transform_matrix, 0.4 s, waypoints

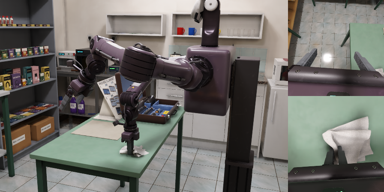R 424 -16 14, 0 -4 -100, -4 -100 4, 10. L 549 309 336, 57 0 -82, 0 -100 0, 104. Base. Camera -143 1285 650, 35 -91 -23, -93 -36 2
right matrix: 0.999 -0.038 0.000 0.424 -0.038 -0.999 -0.037 -0.016 0.002 0.037 -0.999 0.014; gripper: 0.010
left matrix: 0.819 0.001 0.574 0.549 0.000 -1.000 0.003 0.309 0.574 -0.002 -0.819 0.336; gripper: 0.104
base: 0.000 0.000 0.000

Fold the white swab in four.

right matrix: 0.999 -0.035 -0.001 0.423 -0.035 -0.999 -0.031 -0.016 0.000 0.031 -1.000 0.010; gripper: 0.006
left matrix: 0.821 0.001 0.571 0.549 0.002 -1.000 0.000 0.309 0.571 0.001 -0.821 0.336
base: 0.000 0.001 0.000
